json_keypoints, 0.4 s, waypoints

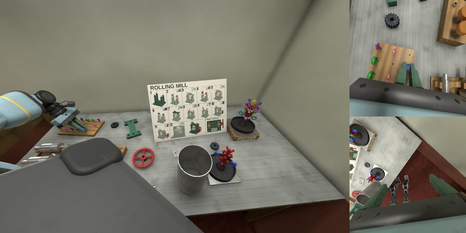R 535 -257 384, 0 0 -100, 0 -100 0, 110. L 231 726 44, 25 -38 -89, -85 -53 -1, 9. Base. Head 36 41. Camera 171 50 523, 61 44 -66, 59 -81 0
{"right": {"points": [535.0, -257.3, 504.1, 535.1, -192.2, 384.1, 535.3, -322.2, 384.1]}, "left": {"points": [200.5, 772.6, 150.6, 218.5, 718.7, 43.9, 242.9, 734.1, 44.1]}, "base": [0.0, 0.0, 0.000], "head": [0.630, 0.717]}

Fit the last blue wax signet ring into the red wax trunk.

{"left": {"points": [209.3, 756.0, 245.7, 224.7, 703.7, 138.1, 247.5, 716.5, 138.3]}, "base": [-0.1, 0.0, 0.000]}
